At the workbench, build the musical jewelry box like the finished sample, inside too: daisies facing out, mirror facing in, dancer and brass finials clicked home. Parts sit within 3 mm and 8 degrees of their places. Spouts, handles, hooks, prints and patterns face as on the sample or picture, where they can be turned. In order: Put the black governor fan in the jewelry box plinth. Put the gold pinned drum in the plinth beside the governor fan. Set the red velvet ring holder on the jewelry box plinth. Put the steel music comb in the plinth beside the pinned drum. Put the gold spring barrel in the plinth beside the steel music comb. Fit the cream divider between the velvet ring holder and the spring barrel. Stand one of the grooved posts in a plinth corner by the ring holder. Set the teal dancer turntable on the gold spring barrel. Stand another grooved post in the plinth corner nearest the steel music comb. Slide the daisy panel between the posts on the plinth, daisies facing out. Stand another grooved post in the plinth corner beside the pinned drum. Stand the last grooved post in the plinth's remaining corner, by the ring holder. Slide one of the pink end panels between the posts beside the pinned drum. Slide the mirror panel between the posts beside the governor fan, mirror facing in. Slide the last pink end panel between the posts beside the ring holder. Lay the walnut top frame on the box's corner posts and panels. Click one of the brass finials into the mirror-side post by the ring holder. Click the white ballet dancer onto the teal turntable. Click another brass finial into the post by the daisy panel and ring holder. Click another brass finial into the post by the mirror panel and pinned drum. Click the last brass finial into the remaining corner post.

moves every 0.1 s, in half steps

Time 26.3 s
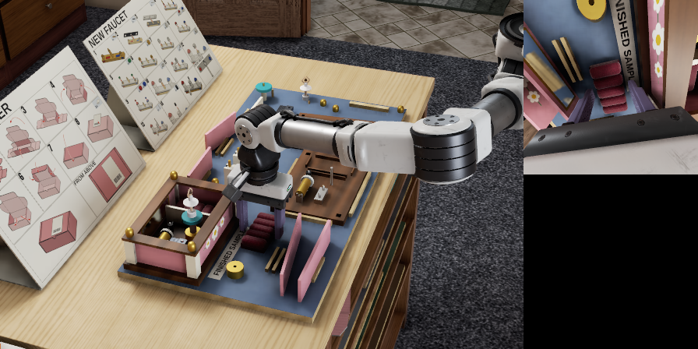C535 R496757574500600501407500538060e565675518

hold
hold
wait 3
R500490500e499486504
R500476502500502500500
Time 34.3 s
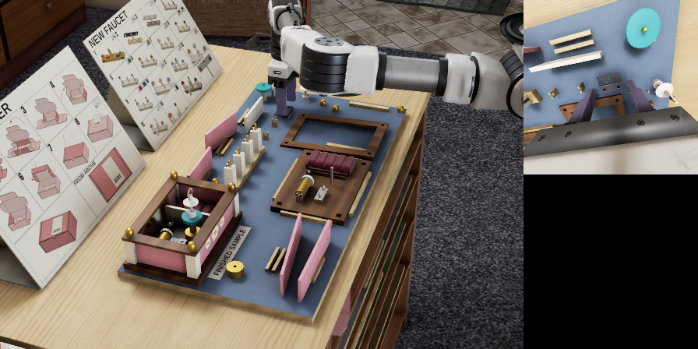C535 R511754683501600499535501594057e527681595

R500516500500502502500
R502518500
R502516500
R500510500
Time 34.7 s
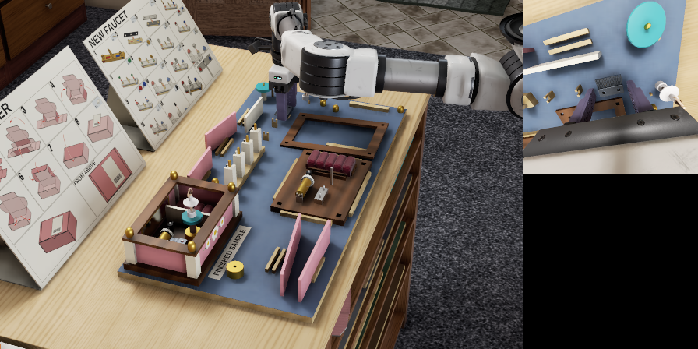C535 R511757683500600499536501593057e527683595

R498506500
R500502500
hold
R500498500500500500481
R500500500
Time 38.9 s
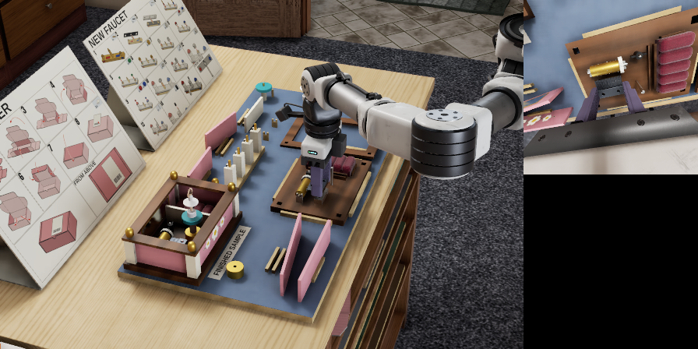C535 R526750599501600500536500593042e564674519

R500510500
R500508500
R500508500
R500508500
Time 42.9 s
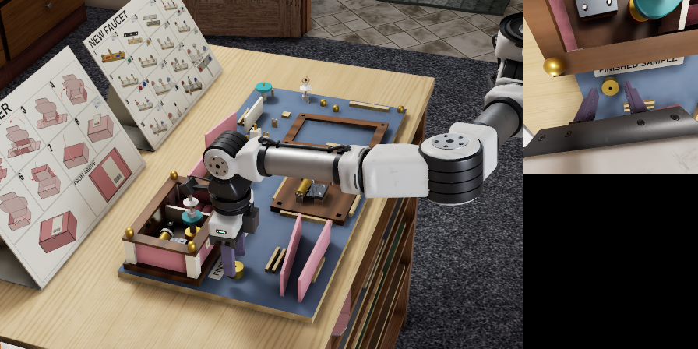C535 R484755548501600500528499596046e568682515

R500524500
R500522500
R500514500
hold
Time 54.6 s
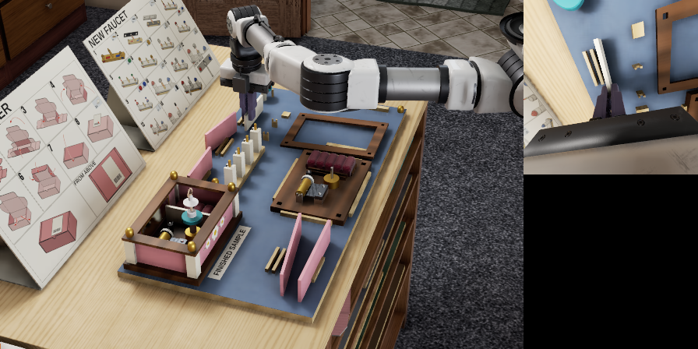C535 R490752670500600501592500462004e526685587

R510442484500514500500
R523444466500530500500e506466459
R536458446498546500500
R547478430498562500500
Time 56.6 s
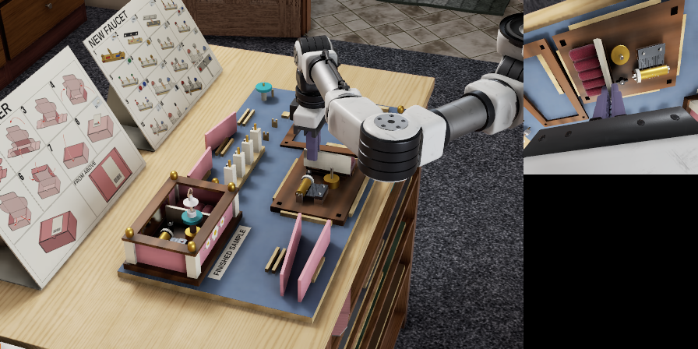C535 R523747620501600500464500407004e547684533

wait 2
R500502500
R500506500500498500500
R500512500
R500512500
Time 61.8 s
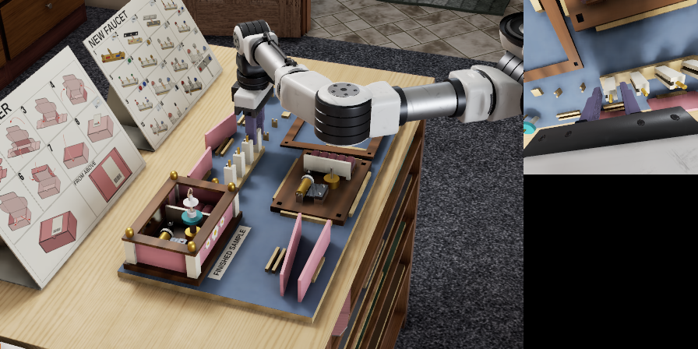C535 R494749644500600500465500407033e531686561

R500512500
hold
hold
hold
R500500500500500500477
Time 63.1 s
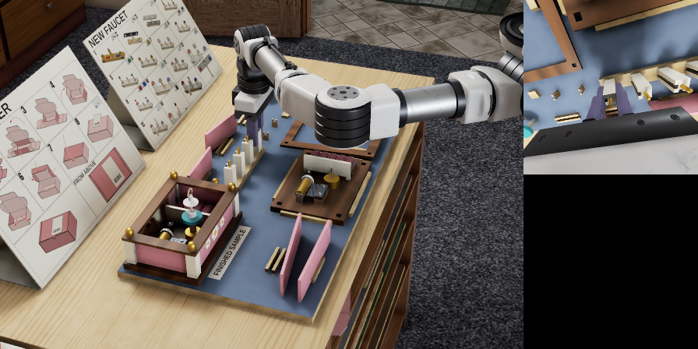C535 R494751644499600500465500407018e531687561

R500490500
R502478500500498500500
R508458497500494500500
R517448495500484500500e505470491
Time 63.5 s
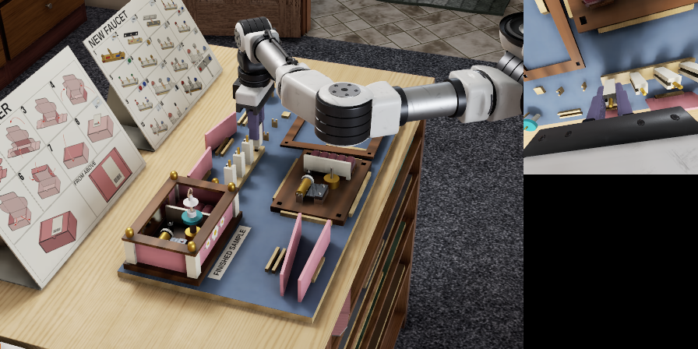C535 R495746643499600500467500406018e532685560

R542454487500466500500e511466478
R566470481500446498500e517472465
R583484475500434498500e521478456
R591490475500428498500
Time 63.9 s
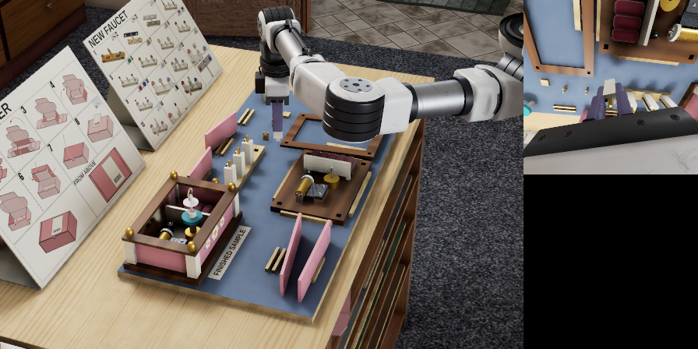C535 R508740639500600500504500400018e535679554

R595492475500424498500
R595492475500424498500e524482460
R595492473500424498500e525478464
R595492473500424498500e526476461
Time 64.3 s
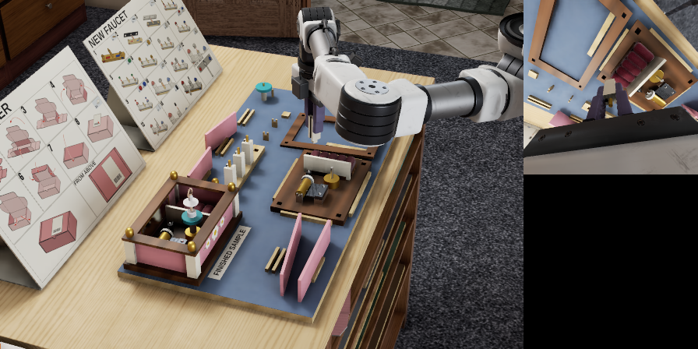C535 R527738634500600500553500415018e540676546

R595492475500424498500e525474468
R593496475500426498500
R585506476500430498500
R574520480500438498500
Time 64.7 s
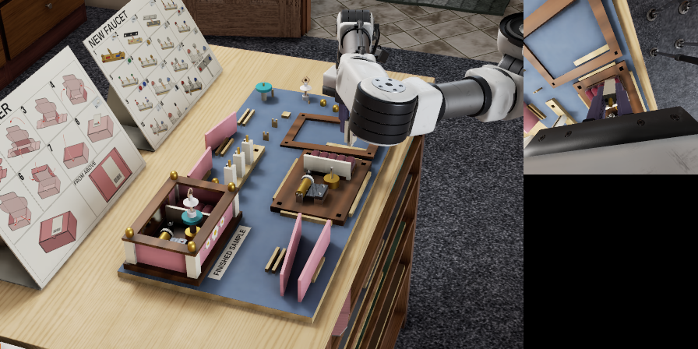C535 R545738629500600500587500451018e544671539

R550536486500458498500
R527542494500478500500e500508498
R510536498500490500500
R504522499
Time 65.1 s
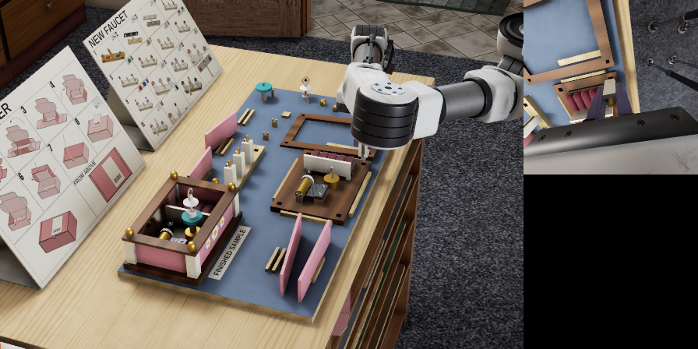C535 R550746627501600499594499465018e545673538

R502510500
hold
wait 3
R500502500
R500508500
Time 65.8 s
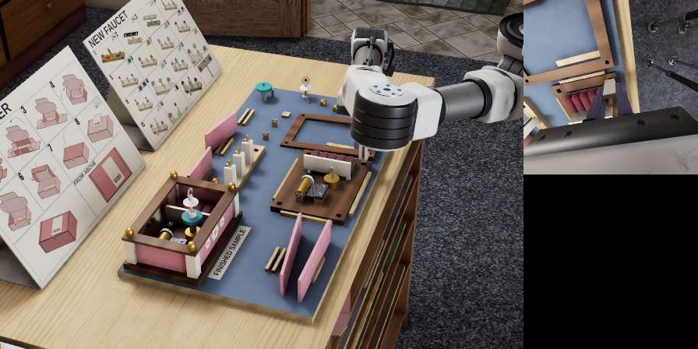C535 R550747627500600499594499465018e545673538

R500512500500502500500
R500512500
R500512502
R500512502
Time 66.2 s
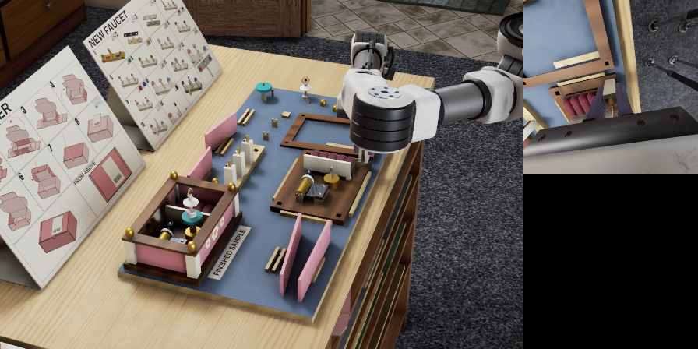C535 R550749628500600499593500464018e544675539

R500514500
R500514500
R500516500
R500518500
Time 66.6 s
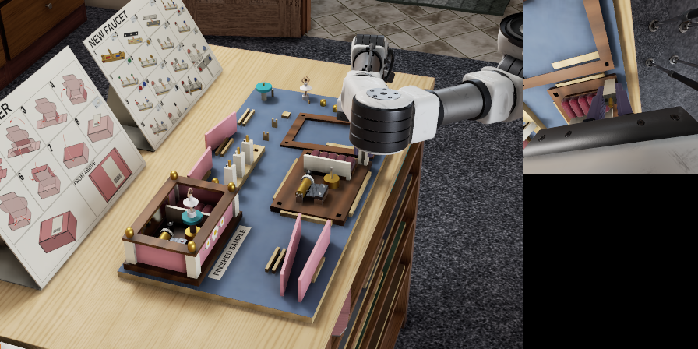C535 R550750627500600499593500464018e544676539

R500520500
R500520500
R500522500
R498502500500500500500
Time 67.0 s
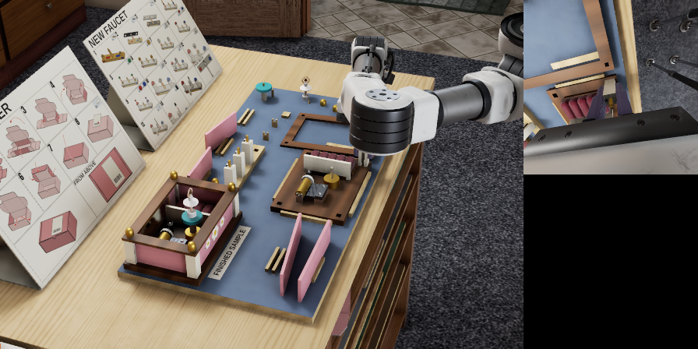C535 R550751628500600499593500464018e544676539

R500502500
hold
hold
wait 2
R500500500
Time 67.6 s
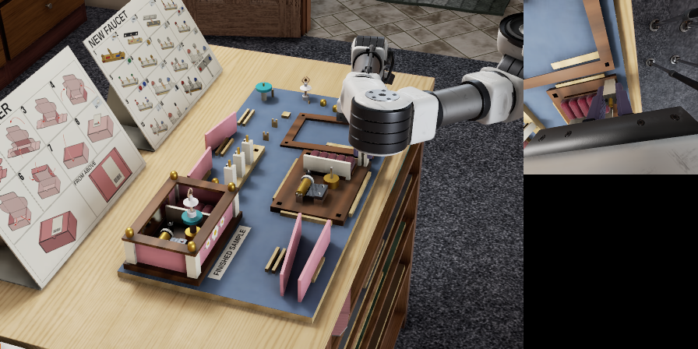C535 R550751628500600499593500464018e544676539

hold
hold
hold
hold
R500500500500500500510
R500500500500500500508
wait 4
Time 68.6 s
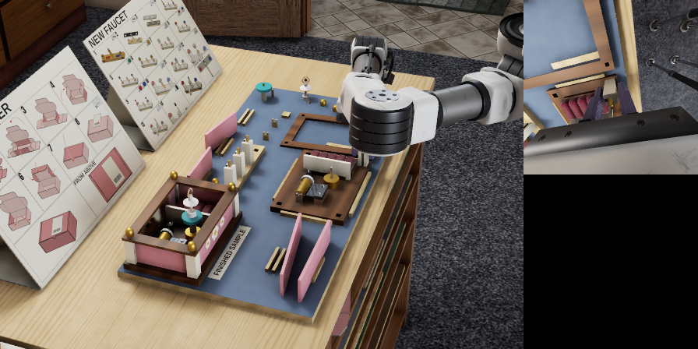C535 R550751628500600499593500464026e544676539

R500496500
R502486500
R502468500500500500527
R500444500
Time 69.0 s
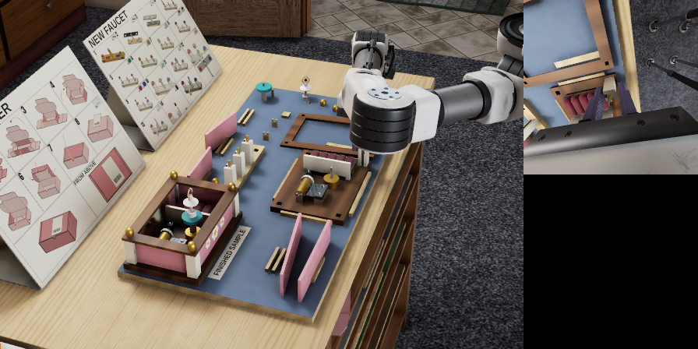C535 R550747627500600499593500464026e544675539

R495434505500496500500
R488442516500490500500
R475462536500480498500e483472533
R459484561500468498500
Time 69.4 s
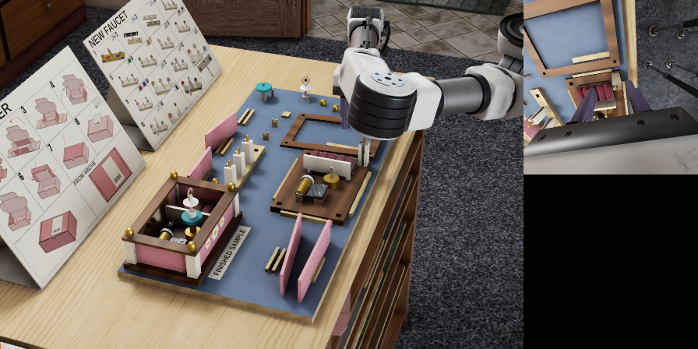C535 R547736632500600499596499473053e544670541

R442500580500458500500
R434508596500450500500
R429506601500446500500e455498600
R428506605500446500500e462498603
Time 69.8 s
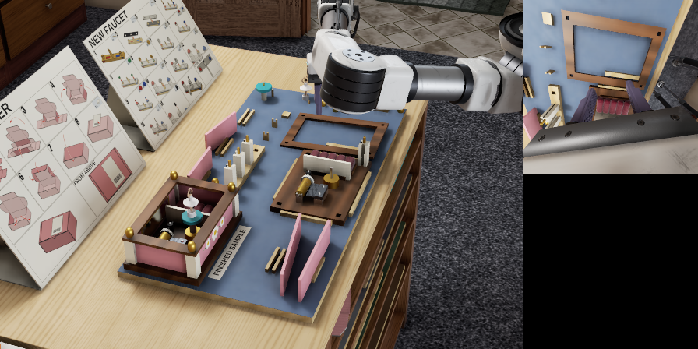C535 R534737651501600499600499507053e535669559

R428506605500446502500e468502604
R428508605500444502500e474506603
R427506603500444502500e480508604
R425506603502444502500e486510603
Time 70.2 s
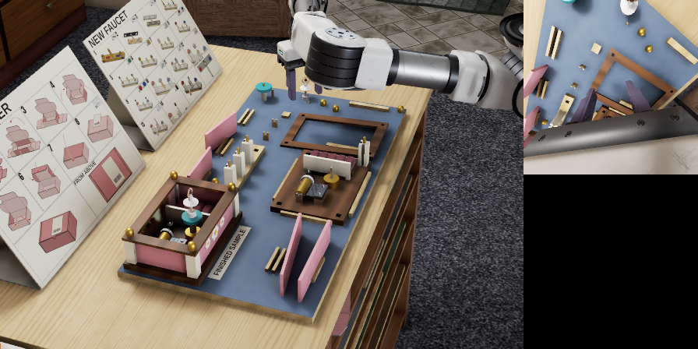C535 R520738672501600499590500543053e529669580

R426506605502444502500e491516609
R426506605500444502500e498518616
R429510602500446500500e507522616
R432510596500450502500e514524611
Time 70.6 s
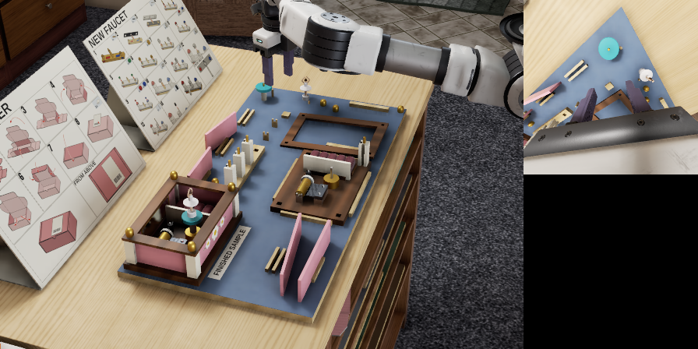C535 R507739690501600499571500571053e529673603

R444516578500458502500e516526599
R462528553500470502500e513528569
R476536530500482502500e509524541
R488532512
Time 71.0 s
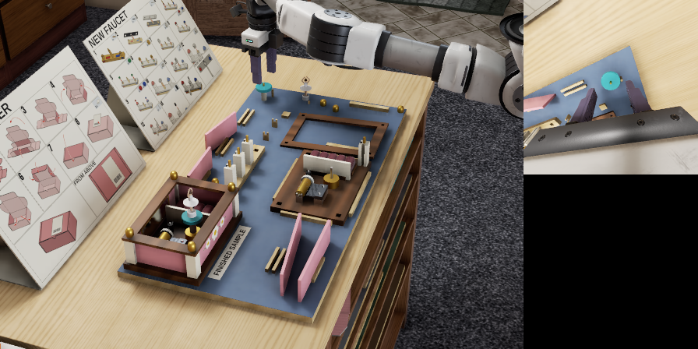C535 R499744702501600499553500585053e531678618

R495518505
hold
hold
hold
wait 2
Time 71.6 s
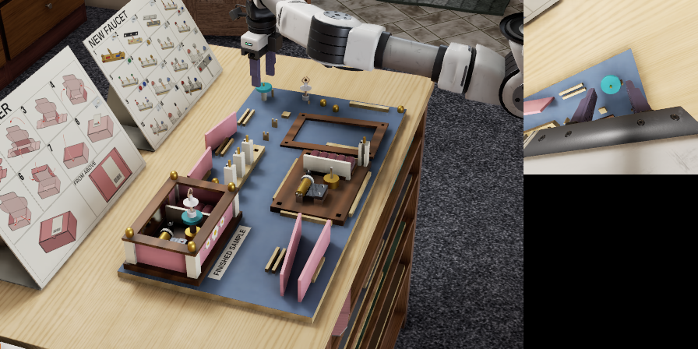C535 R498746703500600500553500585053e531680619

R500508500
R500516500500500498500
R502528500
R500530500
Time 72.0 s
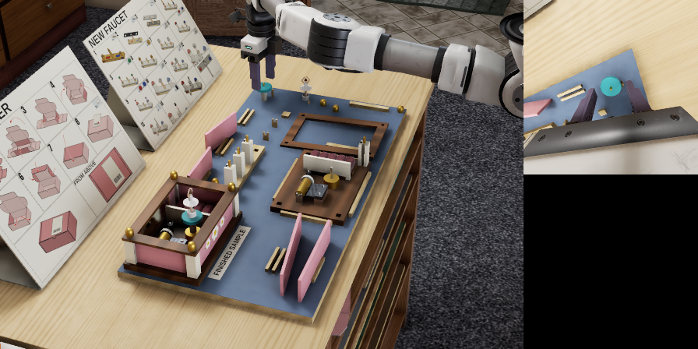C535 R498749703501600499553500585053e531681619

R500526500
R500516500
R500508500
hold
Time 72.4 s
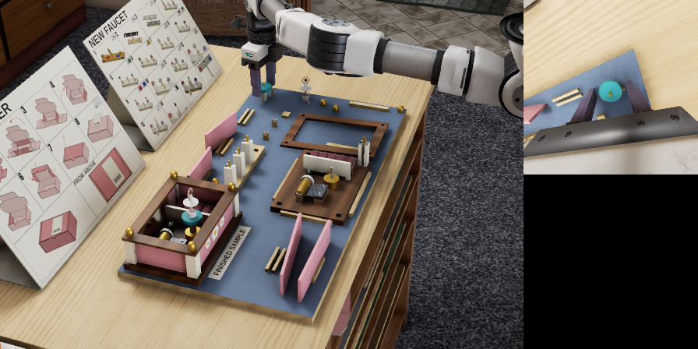C535 R498753703501600499553500585053e531683620

hold
R500500500500500500480
hold
hold
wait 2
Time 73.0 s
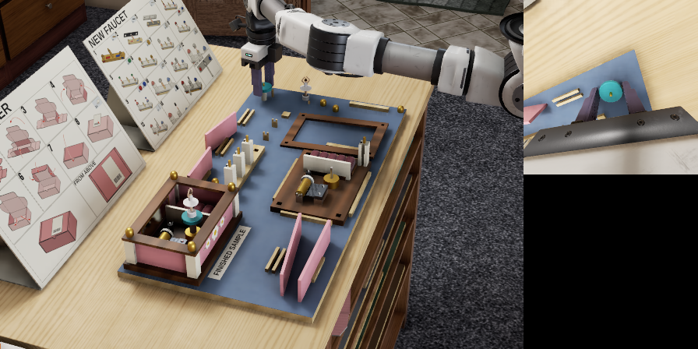C535 R498753703501600499553500585038e531684620

hold
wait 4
R500490500
R500476500
R501456496500498500500
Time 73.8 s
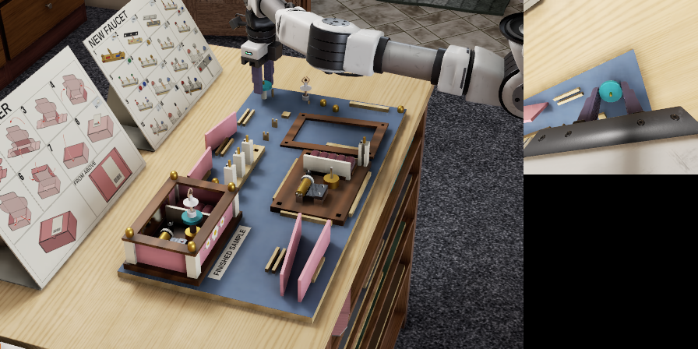C535 R498751703501600499553500585037e531683619

R504446487500496500500e499462482
R514454463500488500500
R522468438500480500500
R532484410500472500500
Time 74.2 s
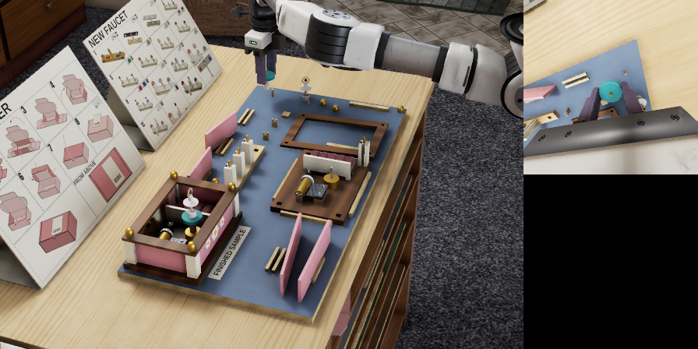C535 R501743696501600500546500589037e530676611

R538486395500466500500e489466382
R542488386500462500500e498462375
R544488382500462498500e507462379
R544488382500462498500e515464380
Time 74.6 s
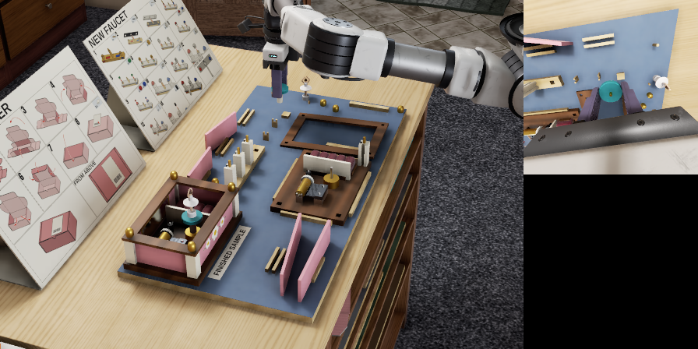C535 R508740674500600500524500597037e529668587

R544488382498462498500e524464385
R544488382500462498500e533464389
R544490382500462498500e540472386
R544490382500462500500e542500382
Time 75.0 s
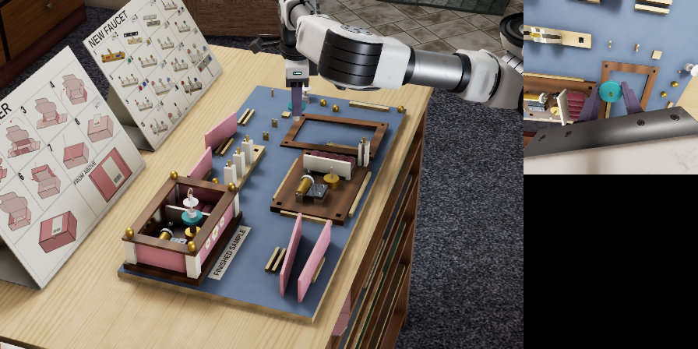C535 R517738651500600500498500600037e535661564

R544488382498462500500e548506385
R542488382500462500500e561496389
R542488384500462498500e572488393
R541490388500462498500e572514395
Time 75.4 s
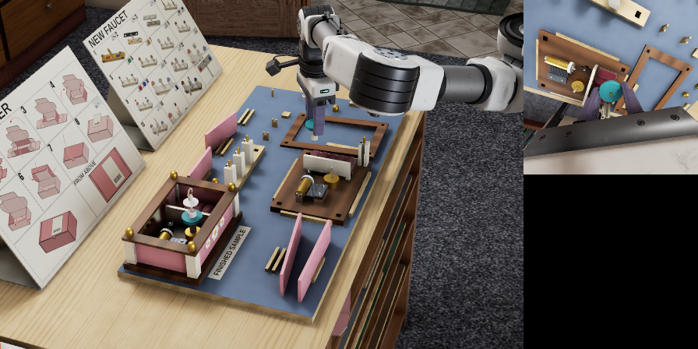C535 R524736631500600500475500597037e547661541

R536492399500466498500e572524403
R528500421500474500500
R519510444498482500500
R512516472
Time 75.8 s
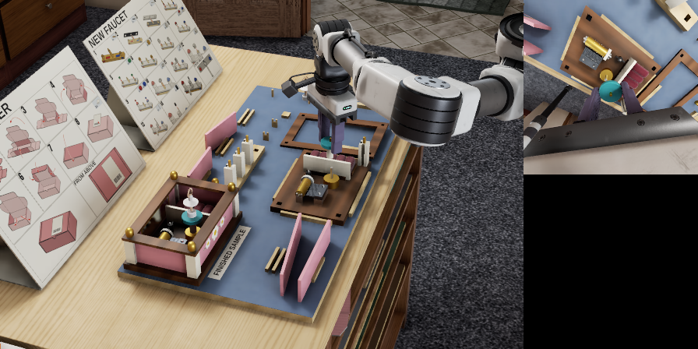C535 R532735611500600500454500589037e559664526

R504516489500496500500
R500510498
hold
hold
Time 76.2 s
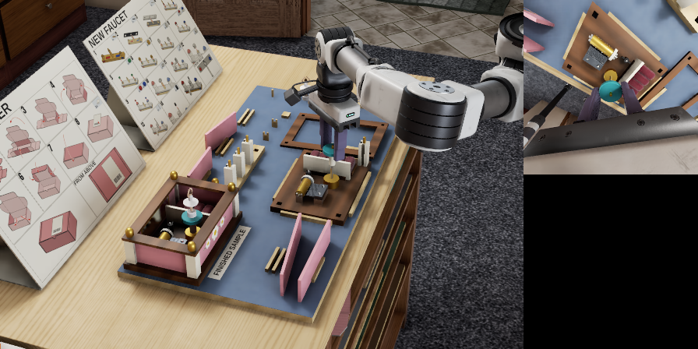C535 R532738610500600500453500588037e560665525

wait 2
R500502500
R500506500500500498500
R500512500
R500512500
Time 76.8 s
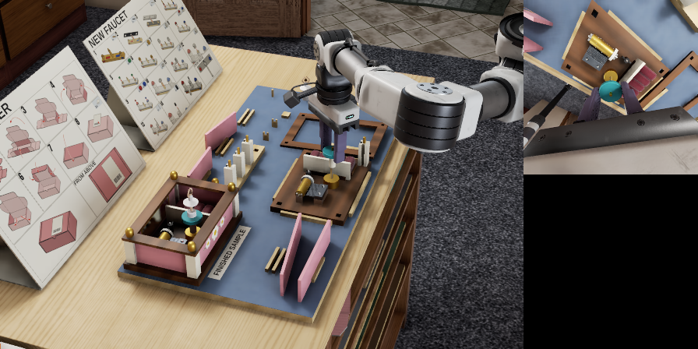C535 R532739610501600500453501588037e560666525

R500512500
R500510500
R500512500
R500512500
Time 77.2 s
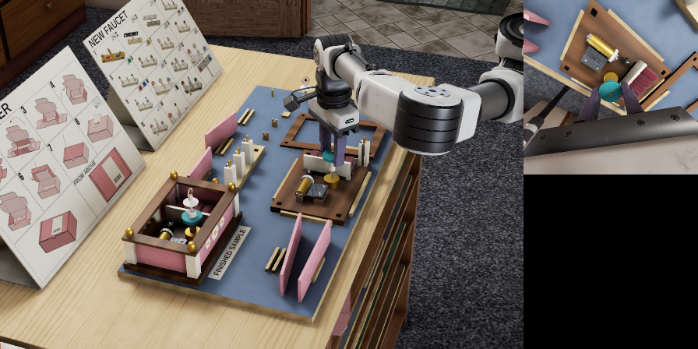C535 R532741610501600500453501588037e559667525

R500510500
R500510500
R500510500
R500510500
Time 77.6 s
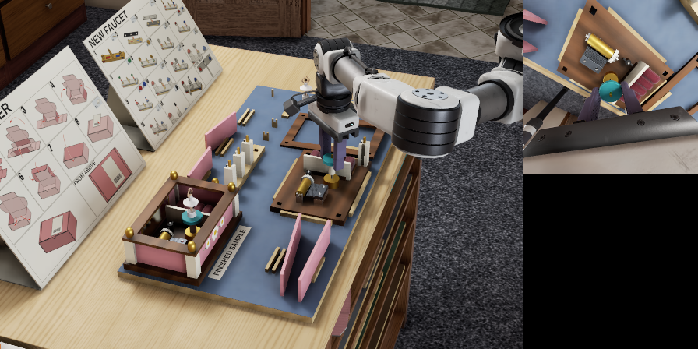C535 R532743610501600500453501588037e559668525

R500510500
R500510500
R500510500
R500508500
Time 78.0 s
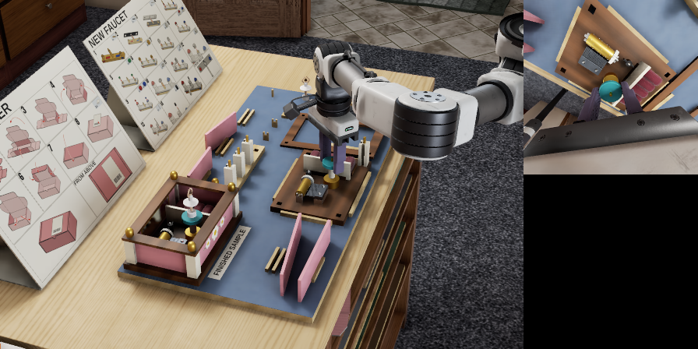C535 R532745610501600500453501588037e558669525

R500508500
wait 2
R500500500500500500510
R500500500500500500509
hold
